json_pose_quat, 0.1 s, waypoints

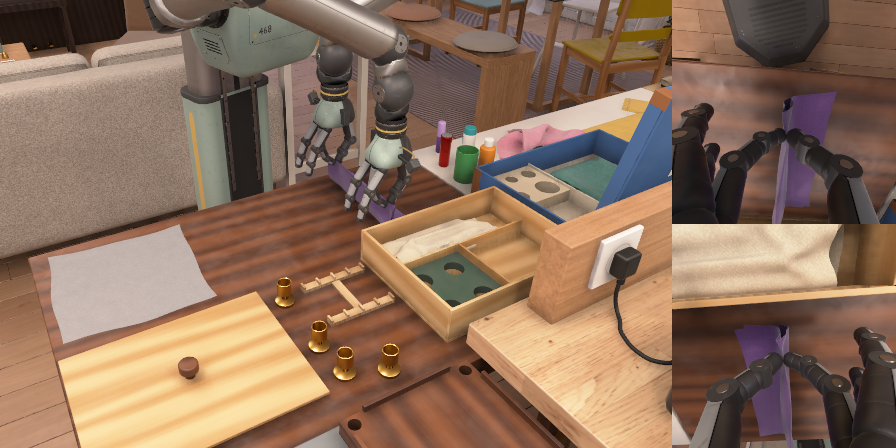R 521 -80 876, 0 0 -100, -26 -97 0, 0, tips 0 -11 145, 23 78 145, 0 7 147, -23 78 145. L 319 -26 878, 0 0 -100, 26 97 0, 0, tips 0 12 145, 23 -78 145, 0 -5 147, -23 -77 145. Base. Camera 1177 -901 1505, -58 60 -55, 72 70 0
{"right": {"position": [0.521, -0.080, 0.876], "rotation": [0.001, -0.992, 0.129, 0.001], "gripper": 0.000, "thumb": [0.000, -0.011, 0.145], "index": [0.023, 0.078, 0.145], "middle": [0.000, 0.007, 0.147], "ring": [-0.023, 0.078, 0.145]}, "left": {"position": [0.319, -0.026, 0.878], "rotation": [0.002, -0.132, -0.991, -0.001], "gripper": 0.000, "thumb": [0.000, 0.012, 0.145], "index": [0.023, -0.078, 0.145], "middle": [0.000, -0.005, 0.147], "ring": [-0.023, -0.077, 0.145]}, "base": [0.000, 0.000, 0.000]}

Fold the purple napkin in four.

{"right": {"position": [0.518, -0.091, 0.866], "rotation": [0.000, -0.991, 0.136, 0.001], "thumb": [0.000, 0.004, 0.139], "index": [0.023, 0.077, 0.146], "middle": [0.000, -0.015, 0.136]}, "left": {"position": [0.315, -0.037, 0.867], "rotation": [0.001, -0.140, -0.990, 0.001], "thumb": [0.000, -0.003, 0.139], "middle": [0.000, 0.017, 0.135]}}
